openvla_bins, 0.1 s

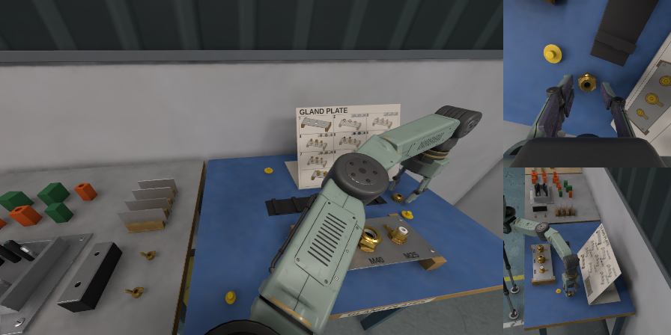R 518 81 575, 1 81 59, -44 -52 73, 46. Base. Camera 1323, 0 -81 -58

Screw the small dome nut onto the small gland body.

128 132 131 128 127 128 97 128 128 128
